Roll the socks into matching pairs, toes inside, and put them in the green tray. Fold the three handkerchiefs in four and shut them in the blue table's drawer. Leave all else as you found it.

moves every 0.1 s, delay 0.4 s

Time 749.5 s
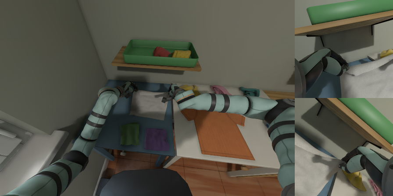C549 R537609355486592537516465592000t513538603i517546605m503544604e609566291 L487609362561575527503532405000t513461602i516454605m503455604e432613267 E497541

R503512517502500500500 L502512518
R502514516502500500500e491506505 L502514516502499501500
R502517515502500500500e490507505 L502516515502499501500
R501520514502500500500e488511504 L502520514502499502500
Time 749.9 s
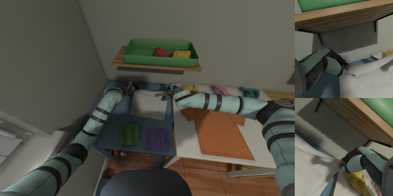C549 R538614363486591539515463592000t513538603i517546605m503544604e606568292 L488615369559575529503534406000t513461602i516454605m503455604e431611271 E497541

R502523514502500499500 L502523514
R502523513502500499500 L502524513502500501500
R501521511502500500500 L501522511
R500516508 L500516508501499501500
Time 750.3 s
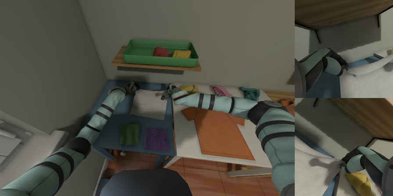C549 R539622371486590541515461591000t513538603i517546605m503544604e603571293 L489622377557576532503536407000t513461602i516454605m503455604e434607275 E497541

R500510504 L499509505
R500504501 L500504501
hold
hold
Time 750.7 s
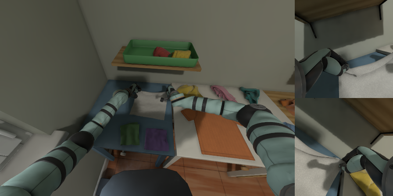C549 R540633378487589544515458590000t513538603i517546605m503544604e597578294 L490634384556576533503539408000t513461602i516454605m503455604e438603281 E497541

hold
hold
hold
hold
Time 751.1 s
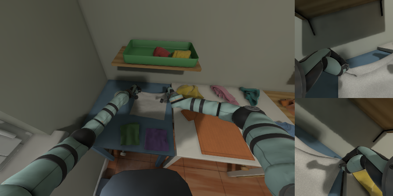C549 R540636379487589544515458590000t513538603i517546605m503544604e596579294 L490636386555576534503539408000t513461602i516454605m503455604e438602282 E497541

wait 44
Le504501500
Le510504497
Le514504496
Le516503496
L499498498e515503497
hold
hold
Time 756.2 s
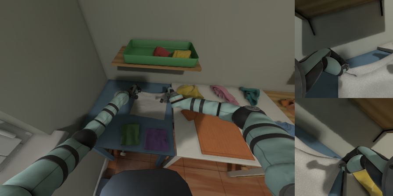C549 R540636379487589544515458590000t513538603i517546605m503544604e596579294 L490636385555576534503539408000t513461602i516454605m503455604e442604280 E497541

hold
hold
R499498495501500500500 L499498495501500500500
R498499490 L497498491
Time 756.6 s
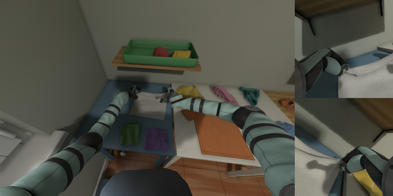C549 R540636379487589544515458590000t513538603i517546605m503544604e596579294 L490636385555576534503539408000t513461602i516454605m503455604e445605279 E497541

R496499485502500500500e503503497 L494499486502500500500
R495499481e504504496 L493499483502500499500e485511487
R495499479502500499500e504506494 L493499482502500499500e480509487
R494500480502500499500e503507494 L493500482502501499500e481508487
R494500482502500500500e502508494 L493500483502502498500e484507488
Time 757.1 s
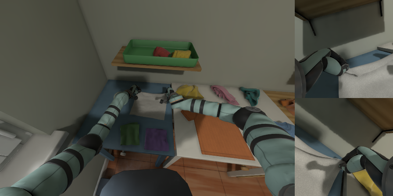C549 R539636376487588545515457589000t513538603i517546605m503544604e597580293 L489636383555576535503540408000t513461602i516454605m503455604e444608275 E497541

R495500483502501500500e501508494 L494500484e483505490
R495499483502501499500e500508495 L494499484501501499500e481503491
R494499483502501499500e500508495 L493499484502502498500e482503491
R493499483503501500500e499509495 L494499485502502498500e485503491
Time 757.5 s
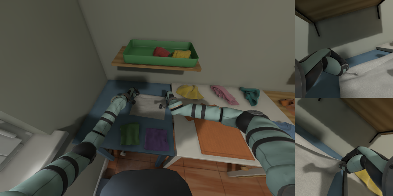C549 R538636369487587547515454588000t513538603i517546605m503544604e599582291 L486636377556574537503542410000t513461602i516454605m503455604e438612270 E497541

R494500483 L494500485501502499500e487503490
R495501482502501500500 L494500484501502499500
R494502481502501499500 L494502482501502498500
R494503480502501499500 L494503482
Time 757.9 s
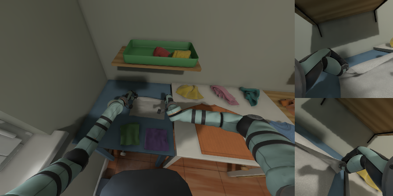C549 R535636361489586551516451586000t513538603i517546605m503544604e600586288 L483637369559572537502545411000t513461602i516454605m503455604e430615263 E497541

R494503480502501500500 L495503483501501499500
R495502485i500489496 L495502486
R497501490501500500500 L497501490501501499500
R499500494t501511495 L499500495
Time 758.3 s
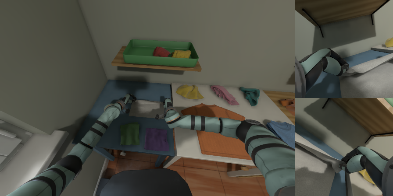C549 R533637354490584553516449584000t513538603i517546605m503544604e600590285 L481637363560570537501546411000t513461602i516454605m503455604e426617259 E497541

Ri500489495m500497499 L500499498500501500500
L500498499
Rt501512495
hold
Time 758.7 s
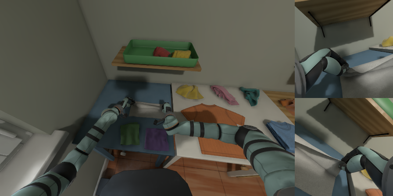C549 R531639348490583555517447583000t513538603i517545605m503544604e600594282 L479639358562569537501547412000t513461602i516454605m503455604e422618254 E497541

hold
hold
hold
hold
hold
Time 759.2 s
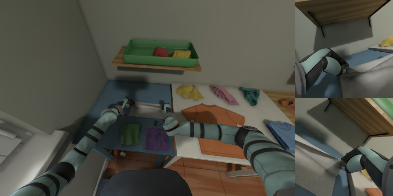C549 R531639347490583555517447583000t514538603i519545605m503544604e600594282 L479639357562569537500547412000t513461602i516454605m503455604e422618254 E497541

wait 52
Le507502499
Le517507495
R500499499 Le524509493
Le529509492
Le526506494
hold
hold
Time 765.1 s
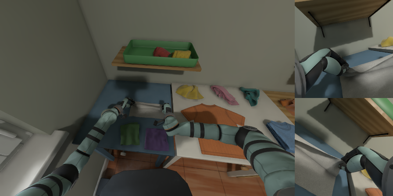C549 R531639347490583555517447583000t514538603i519545605m503544604e600594282 L479639357562569537500547412000t513461602i516454605m503455604e428620252 E497541

hold
hold
R499500497 L499500497500499501500
R499501496500499500500 L499501494e498502495
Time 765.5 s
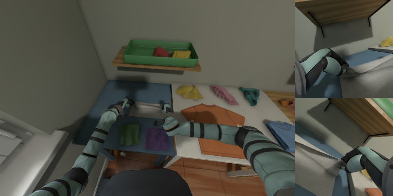C549 R531639348490583555517447583000t514538603i519545605m503544604e600594282 L479639357562569537500547412000t513461602i516454605m503455604e434622250 E497541

R499503494500498500500e500499502 L498502490500498501500e495502492
R498505492500498500500e500499501 L498504488500497502500e495502489
R497506491500498500500 L498505486500497502500e496502488
R498507491500497500500 L498505486500497502500e497503487
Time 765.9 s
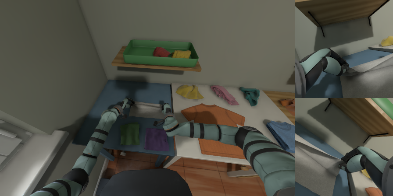C549 R531640347490583555517447583000t514538603i519545605m503544604e600595281 L479640356561570537500547412000t513461602i516454605m503455604e434622249 E497541

R498507491500497500500 L499506487500497502500e499503488
R498507492500498500500 L499507488500498502500e501503488
R498508492500498500500 L498507488499498502500e501503489
R498508491500498500500 L498507488499497502500e500502489
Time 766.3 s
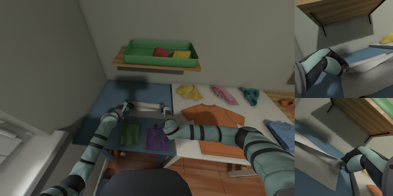C549 R530643344488583554513447584000t514538603i519545605m503544604e600595281 L478643351557572540503547412000t513461602i516454605m503455604e433624243 E497541

R498506493 L499505490
R499503495500499500500 L499503493499498501500
R500501497 L499501496
L500500498500500500500
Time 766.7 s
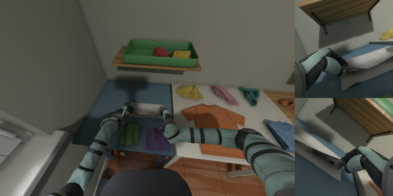C549 R529647340486583554511447584000t514538603i519545605m503544604e600596279 L477646346553574542505546411000t513461602i516454605m503455604e433625237 E497541

hold
hold
Ri498490496 L499498499
R500497499t500507497i498493497m501499499 Lt501494498i501507497m501502499
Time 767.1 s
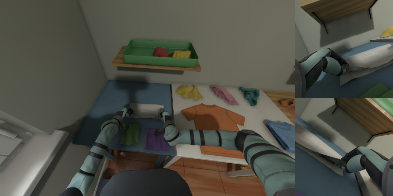C549 R529648339485583554510447584000t514538603i519545605m503544604e600597279 L477648345552575542506545411000t513461602i516454605m503455604e435626235 E497541

Rt500497500i499500499m500503500 L498497499t500503501i501501499m500498500
R500496499t500493501i500503500m500504501 L497497499t500509503i501496500m500495501
R500495498t500486502i500509500m500510501 L496497499t499515503i500492500m500491501
R500496498t500490502i500505500m500505501 L497497499t500511502i500495500m500495501e493499502
R500496497t500490501i500508500m500508500 L498497497t500510501i500492501m500493501
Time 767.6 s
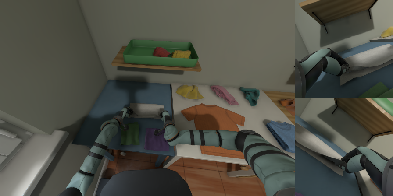C549 R529648339485583554510447584000t513538603i518545605m503544604e600597279 L476648344552575542506545411000t513461602i517454605m503455604e434626235 E497541

R501496496t500498500i500502500m500502500 L497497496t500502500i500498500m500498500
R501497494499500499500t500494500i500507500m500507500 L497497494499500501500t500506500i500494500m500493500
R500497492t500499499i500502500m500502500 L497497493498499501500t500501500i500499500m500499500e497500496
R500496491499501500500t500493500i500507500m500507500 L497497492498499501500t500506500i500494500m500494500e496500495
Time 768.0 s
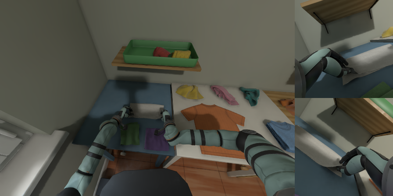C549 R529647339485583554510447584013t513527605i518552605m503552605e601597279 L475647344552575542506545411014t513474605i518448605m503448605e432625235 E497541

R500496491498501499500t500498500i500502500m500502500 L497496491498499502500t500502500i500498500m500499500e497500495
R499492493497499499500t500493500i500507500m500507500 L496492492498498504500t500507500i500493500m500493500e501500495
R499487495495498498500t500498500i500502500m500502500 L495487494497496506500t500502500i500499500m500499500e505501496
R499481496494496497500t500493500i500507500m500507500 L494481495497493509500t500506500i500494500m500494500e510502498
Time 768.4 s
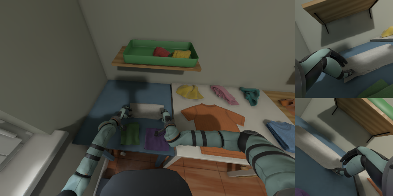C549 R529646336486584553510448585022t513522605i518557605m503557605e602597278 L474646342551576541506544410022t513478605i518443605m503443605e431625233 E497541

R499477497493493497500t500498500i500501500m500502500 L493477497497491511500t500501500i500499500m500499500e513502502
R498476501492490497500t500493500i500506500m500507500 L491476501497490511500t500505500i500495500m500495500e512501508
R497477504492489496500t500498500i500501500m500501500 L490476505497490511500t500502500i500499500m500499500e509499515
R496478507492487496500t500493500i500507500m500506500 L490476509497491510500t500504500i500497500m500497500e506498521
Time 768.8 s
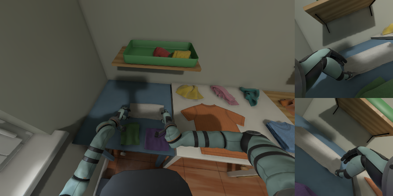C549 R529642333487587547507453588033t513517604i518562605m503562605e604594279 L472643339543581540508541409032t512483605i518439605m503439605e433626231 E497541

R495479508492486496500t500498500i500502500m500501500 L491478510497491510500t500502500e503496523
R495483507494489496500t500495500i500505500m500505500 L492482508498493508500i500498500m500498500e502496520
R496487505496492497500 L494487505499495505500e501497514
R498492502 L497493502e500499508
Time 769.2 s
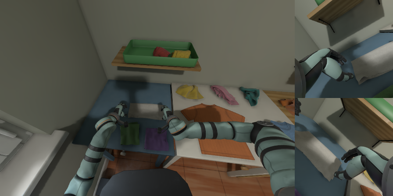C549 R528633334486593535491464593042t512512604i518566605m503567605e608580285 L467633340523588541515538409039t512486605i518435605m503435606e436626236 E497541

L500496500500499501500
L500498499500500501500
hold
hold
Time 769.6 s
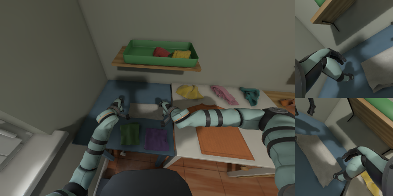C549 R526627337486596525475472593051t512508604i518571605m503572605e609571289 L463627343510591540520537409042t512488605i518433605m503433606e437625242 E497541

R499498499 L500498499
R499497499e501501504 Le501506504
R500497499500499500500e503504505 Le502512507
Re504507506 L499498500e505517509
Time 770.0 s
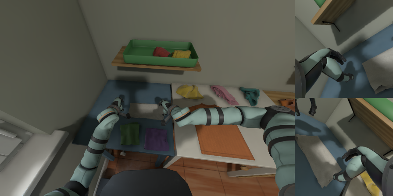C549 R526627337486596525475472593052t512507604i518572605m503572605e609571289 L463626344509591540519537409042t512488605i518433605m503433606e437625242 E497541

R500497500e503508507 Le507518510
Re503510508 L500497499e507520511
Re503510508 Le508521512
Re502510509 Le509520513
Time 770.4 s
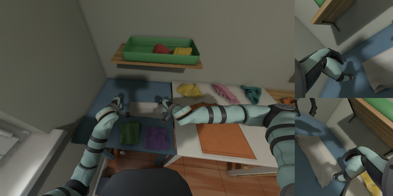C550 R526621334486596525474472593053t512507604i518572605m503572605e610568288 L464621341510591540519537409042t512488605i518433605m503433606e438624242 E497541

R500498499e502510508 L499498499e509519512
R499499499e501509507 L500499499e508516511
Re500507506 Le506512509
R500499499 L500499499
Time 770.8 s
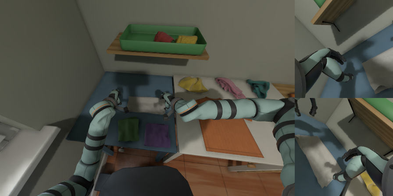C553 R527611328486596525475472593053t512507604i518572605m503572605e612562286 L464611336510591540519537409042t512488605i518433605m503433606e442623241 E497541

hold
hold
hold
hold
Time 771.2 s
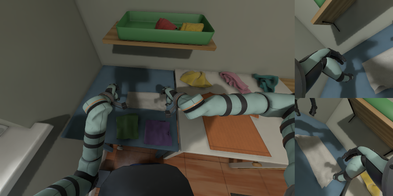C555 R527605325486596525475472593053t512507604i518572605m503572605e613558284 L464604332510591540519537409042t512488605i518433605m503433606e445622241 E497541

hold
R497499500499499499500 L498498500
R495499500499496499500i500499500m500499500 L497497499500499501500e494501506
R492500502498493498500 L495496499500498502500e491500508
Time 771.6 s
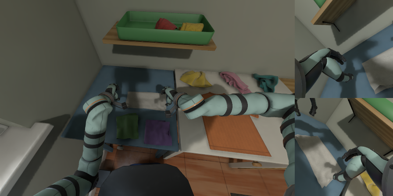C554 R527605325486596525475472593053t512507604i518572605m503572605e613559284 L464605332510591540519537409042t512488605i518433605m503433606e445622241 E497541

R490501504497490497500t500501500m500498500 L493495501500498502500t500501500e492499509
R487502505497487497500t501505500i500497500m500499500 L491494501499497502500e492497509
R484503505497485496500t500502500i500498500m500498500 L491494500499496503500e493497509
R482502505497483496500t500505500i500497500 L490493501499496503500e493496509
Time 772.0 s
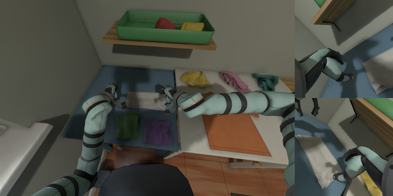C555 R525605325487597522469475592052t512507604i518571605m503572605e612557285 L463603332508591540520538410042t512488605i518433605m503433606e443621242 E497541

R482502506497482496500t500501500i500499500m500498500 L489493501499497503500i500499500m500499500e493496509
R481503506497483496500t501500500 L490493501500497503500e492496509
R480503506497483496500t500499500 L490495502500497504500e492497509
R480503506497483496500 L491496502499497503500e492496508
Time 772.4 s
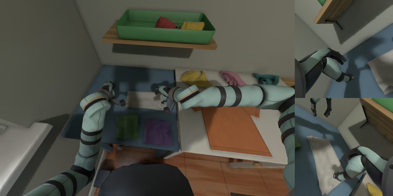C555 R519607328488598515448481583047t513510604i518569605m503570605e608554289 L459601333502592539523537410043t512489605i518433605m503433606e440620246 E497541

R481503506498484497500 L492496501499497502500e491496507
R479503506498484498500 L492496501e490496506
R476504506498484498500 L493497502500499501500e490496506
R474504508499483497500 L493497503500498502500e492496506
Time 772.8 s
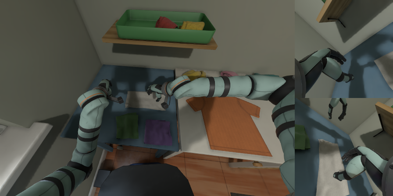C555 R510609330492599507427489567046t513510605i518568605m503569605e601550294 L455599334496593538525537411044t512489605i518432605m503432606e436618249 E497541

R472505508499482497500 L493497504500498502500
R471505508499482497500 L493497504
R471505508500482498500 L493498504499499501500
R472505507500483498500 L494498503499498501500
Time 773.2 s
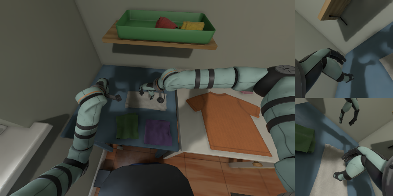C555 R500611334495600502412494547046t513510605i518568605m503569605e590548300 L451599335492593537527538411044t512489605i518432605m503432606e433617251 E497541

R474506506500485498500 L496498503
R478507505500488499500 L497498503500499501500
R482507504501491499500 L497498502
R488508502501495499500
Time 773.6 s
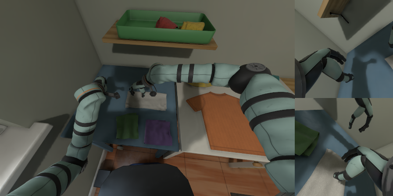C555 R487614338499600500402499521046t513510605i518568605m503569605e575552304 L448598337490593536528537412044t512489605i518432605m503432606e432616253 E497541

R492509501501498500500
R495511500 L501498499
R497514499
R498515499501500500500
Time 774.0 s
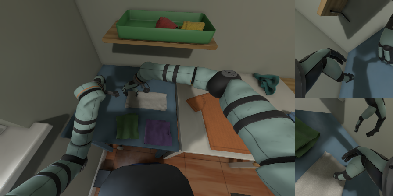C555 R479618340501600499400501507046t513510605i518568605m503569605e564558304 L447598338489593535529537412044t512489605i518432605m503432606e432616254 E497541

R497513499502500500500
R498510499 L500498499
R499507498
hold
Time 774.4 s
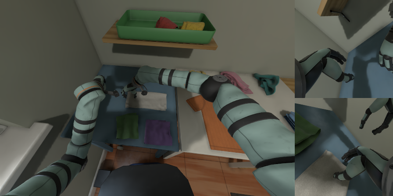C555 R477625340500600500400500507046t513510605i518568605m503569605e560563303 L447598338489593536529537412044t512489605i518432605m503432606e432616254 E497541

hold
hold
Rt501501500
Ri500501500
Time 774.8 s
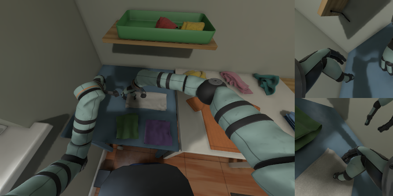C555 R476628341501600501400500507047t512509604i518568605m503569605e559565303 L447598338489593536529537412044t512489605i518432605m503432606e432616254 E497541

hold
Rt502501500 L501499501
Rm501500500
hold
L500498499
hold
Rt502502500
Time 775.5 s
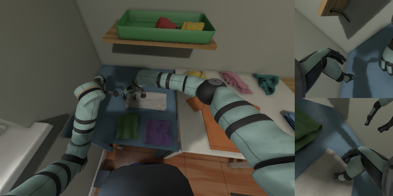C555 R476628341501600502400500507047t512509604i518568605m503569605e559565303 L447598339489593536529537412044t512489605i518432605m503432606e432616255 E497541

Rt502502501
Rt501503500i500498500m499499500
R500502499t501508500i500495500m499498500
R499502499t501514498i500491499m500496499
R499502499t502522496i500487498m500493499
R499502499t502523495i499486497m500492498
R499501499i499489498m500492499
R499500499t501508498m500494499
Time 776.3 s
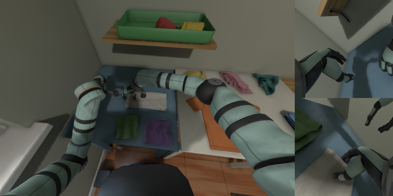C555 R476628341501600502400501507044t512511604i518567605m503568605e558565303 L447598339489593536529537412044t512489605i518432605m503432606e432616255 E497541

R499499499t500499502i500498501m500496501
R499499499t499496502i500501501m500498501
R499499499t499492503i501504502m500501501
R499500499t499490503i501506502m500502502
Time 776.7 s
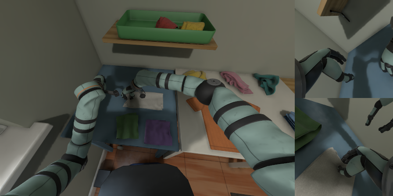C555 R475628340500600501400500507010t514533600i517553603m503559603e558565303 L447598339489593536529537412044t512489605i518432605m503432606e432615254 E497541

R498500499t499489503i501507502
Ri500505502m500500502
R499501499t499492502i500504501
Rt500499501i500501500m500499500
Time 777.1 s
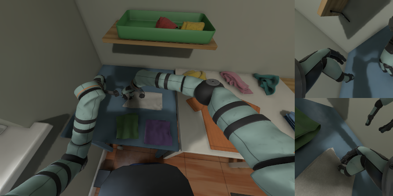C555 R475628341500600501400500507010t514531602i517551603m504556604e557565303 L447598339489593536529537412044t512489605i518432605m503432606e432616254 E497541

R500502499t501508498i500495499m500498499
R499502500t501516495i500490497m500496498
Rt502520493i499487496m500494498
R498501499m500495498
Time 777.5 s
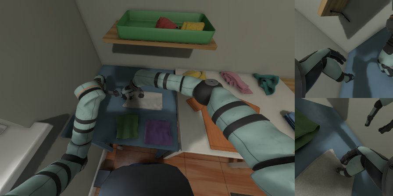C555 R473628341500600501400500507019t513525604i518556605m504556605e556565303 L447598339489593536529537412044t512489605i518432605m503432606e432616255 E497541

Rm500496499
R499499498t502510496i500494498
R498499499i500493498
Rt502510496m500496499
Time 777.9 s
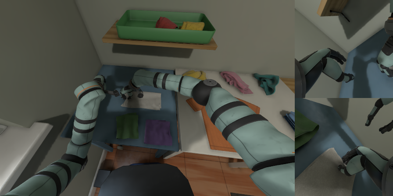C555 R473628341500600501400500507003t514536601i518549603m504552603e555565303 L447598339489593536529537412044t512489605i518432605m503432606e432616254 E497541

R499499499t502511496i500492498
R499500499
R499500499i500491497
R499500498t502513495m500495499
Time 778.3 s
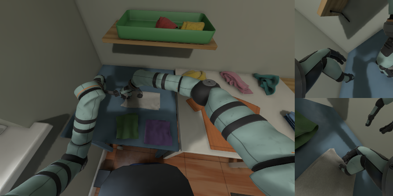C555 R472628341500600501400500507000t513537601i517548603m504551603e554565302 L447598339489593536529537412044t512489605i518432605m503432606e432616254 E497541

hold
hold
Ri499490496m500494498
hold
